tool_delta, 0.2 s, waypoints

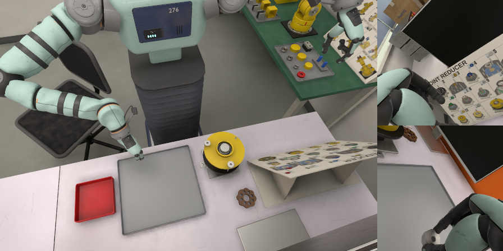R -182 717 290, -1 100 -1, 58 0 -81, 10, tips 13 23 104, 13 53 105, 6 38 52. L 401 389 455, 0 100 0, -57 0 82, 20, tips 13 -16 105, 13 -62 106, 5 -36 62. Base. Camera 832, 0 86 50, 100 -1 0

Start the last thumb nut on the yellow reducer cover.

R589542473500501471490t502519494i503480492m500500501 L500500500500499500501t500500500i500499500m500500500 B500500500
